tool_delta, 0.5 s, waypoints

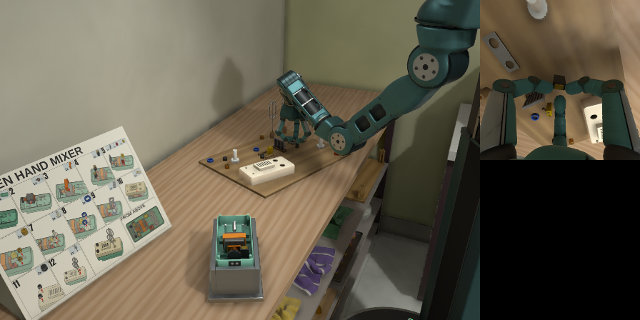R 183 643 1424, 5 100 -3, -28 -2 -96, 18, tips 0 -21 136, 16 9 136, -10 6 132. Base. Camera 702, -1 45 89, 100 1 0

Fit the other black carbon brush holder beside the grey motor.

R500502480500500500485t500505497i493496496m500500500 B500500500
